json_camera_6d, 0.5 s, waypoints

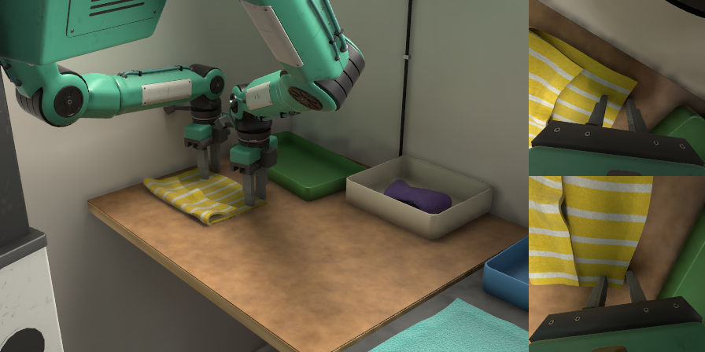R -19 42 1441, 2 92 40, 53 -35 77, 34. L -124 -13 1571, 3 91 40, 53 -36 77, 34. Base. Camera 639, -2 -91 -41
{"right": {"position": [-0.019, 0.042, 1.441], "rotation": [-0.848, -0.200, 0.491, 0.530, -0.348, 0.773], "gripper": 0.034}, "left": {"position": [-0.124, -0.013, 1.571], "rotation": [-0.850, -0.188, 0.492, 0.525, -0.359, 0.772], "gripper": 0.034}, "base": [0.000, 0.000, 0.000]}

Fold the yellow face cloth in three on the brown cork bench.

{"right": {"position": [-0.023, 0.048, 1.435], "rotation": [-0.848, -0.200, 0.490, 0.529, -0.346, 0.775], "gripper": 0.014}, "left": {"position": [-0.129, -0.007, 1.565], "rotation": [-0.850, -0.186, 0.493, 0.526, -0.362, 0.770], "gripper": 0.014}, "base": [0.000, 0.000, 0.000]}
